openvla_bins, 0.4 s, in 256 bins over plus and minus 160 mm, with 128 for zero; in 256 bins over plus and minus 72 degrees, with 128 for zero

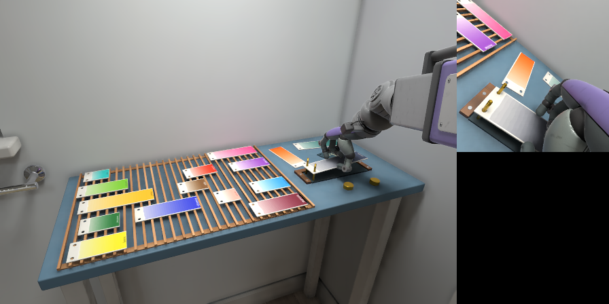R 274 34 739, -1 89 45, -32 -43 84, 19, tips 16 21 105, 17 75 105, 7 35 82, -8 31 74, -18 32 67. Base. Camera 396, -1 -89 -45

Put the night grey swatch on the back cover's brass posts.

128 134 131 128 128 128 47 128 128 128 128 128 128 128 128 128 128 128 128 128 128 128 128 128 128
